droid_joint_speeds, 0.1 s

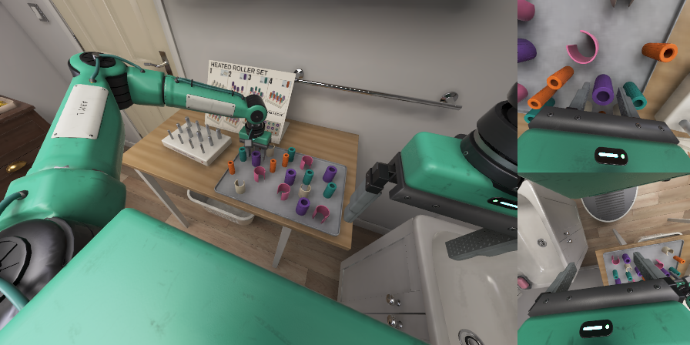R joints 118 34 -69 136 -48 96 -71, 269 -105 347, 0 1 -100, 0 100 1, 110. L joints 101 43 -116 102 94 -71 57, 584 232 52, 0 0 -100, 0 100 0, 52. Torso joints 613. Camera 126 30 559, 58 24 -77, 38 -92 0

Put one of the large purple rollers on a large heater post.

[0.00, 0.00, 0.00, 0.00, 0.00, 0.00, 0.00, 0.00, -0.01, -0.01, 0.00, -0.02, 0.01, 0.00, -0.01, 0.70, -0.001]
